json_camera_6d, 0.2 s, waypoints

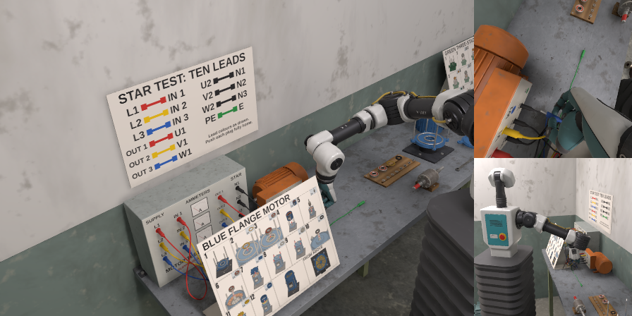R 236 163 1443, -57 75 33, 71 26 65, 0, tips 18 38 105, 19 57 107, 6 46 62, -10 43 55, -22 42 51. Base. Camera 1004, -9 -85 -52
{"arm": {"position": [0.236, 0.163, 1.443], "rotation": [-0.405, -0.604, 0.686, 0.713, 0.261, 0.651], "gripper": 0.000, "thumb": [0.018, 0.038, 0.105], "index": [0.019, 0.057, 0.107], "middle": [0.006, 0.046, 0.062], "ring": [-0.010, 0.043, 0.055], "little": [-0.022, 0.042, 0.051]}, "base": [0.000, 0.000, 0.000]}

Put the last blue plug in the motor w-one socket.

{"arm": {"position": [0.230, 0.165, 1.439], "rotation": [-0.454, -0.607, 0.653, 0.664, 0.259, 0.702], "gripper": 0.000, "thumb": [0.019, 0.045, 0.102], "index": [0.020, 0.050, 0.103], "middle": [0.006, 0.046, 0.062], "ring": [-0.010, 0.044, 0.055], "little": [-0.021, 0.042, 0.051]}, "base": [0.000, 0.000, 0.000]}
